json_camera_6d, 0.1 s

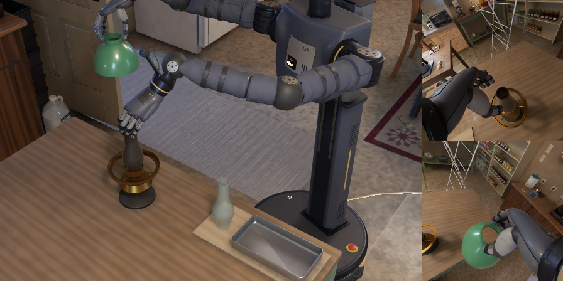R -315 -334 1823, 2 94 35, -100 4 -5, 52, tips 15 13 124, 21 80 125, 3 80 125, -12 73 122, -28 75 109. L -226 -51 1644, -24 60 76, 68 -46 57, 59, tips 15 -10 124, 21 -84 126, 4 -84 125, -12 -85 122, -28 -87 109. Camera 1288, 0 -79 -62
{"right": {"position": [-0.315, -0.334, 1.823], "rotation": [0.062, 0.348, -0.935, -0.998, 0.036, -0.053], "gripper": 0.052, "thumb": [0.015, 0.013, 0.124], "index": [0.021, 0.080, 0.125], "middle": [0.003, 0.080, 0.125], "ring": [-0.012, 0.073, 0.122], "little": [-0.028, 0.075, 0.109]}, "left": {"position": [-0.226, -0.051, 1.644], "rotation": [-0.691, -0.656, 0.303, 0.683, -0.456, 0.570], "gripper": 0.059, "thumb": [0.015, -0.010, 0.124], "index": [0.021, -0.084, 0.126], "middle": [0.004, -0.084, 0.125], "ring": [-0.012, -0.085, 0.122], "little": [-0.028, -0.087, 0.109]}}

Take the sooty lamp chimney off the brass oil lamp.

{"right": {"position": [-0.315, -0.335, 1.823], "rotation": [0.064, 0.350, -0.935, -0.998, 0.036, -0.055], "gripper": 0.037, "thumb": [0.017, 0.041, 0.118], "index": [0.020, 0.062, 0.122], "middle": [0.004, 0.068, 0.122], "ring": [-0.012, 0.072, 0.122], "little": [-0.028, 0.074, 0.109]}, "left": {"position": [-0.227, -0.049, 1.647], "rotation": [-0.690, -0.657, 0.303, 0.683, -0.455, 0.571], "gripper": 0.059, "thumb": [0.015, -0.012, 0.124], "index": [0.021, -0.083, 0.126], "middle": [0.004, -0.083, 0.125], "ring": [-0.012, -0.084, 0.122], "little": [-0.027, -0.086, 0.109]}}
